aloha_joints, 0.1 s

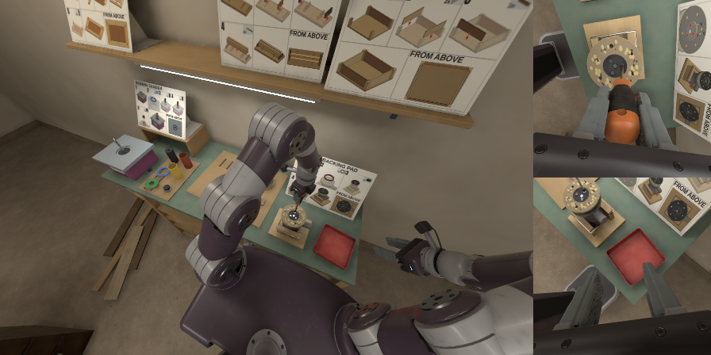R joints 41 13 14 136 63 40 28, 324 -247 376, 33 47 -82, 81 -58 -1, 50. L joints -19 29 13 106 0 31 -91, 425 66 323, 1 0 -100, 94 -34 1, 33. Torso joints 963. Base. Camera 9 29 971, 55 25 -79, 42 -91 0
[-0.323, 0.509, 0.233, 1.845, -0.004, 0.544, -1.588, 0.35, 0.707, 0.224, 0.236, 2.381, 1.092, 0.701, 0.489, 0.53, 0.963, 0.000, 0.000, 0.000]

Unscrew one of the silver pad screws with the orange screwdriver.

[-0.321, 0.511, 0.243, 1.838, -0.004, 0.537, -1.100, 0.00, 0.706, 0.224, 0.235, 2.380, 1.090, 0.701, 0.492, 0.53, 0.962, 0.000, 0.000, 0.000]
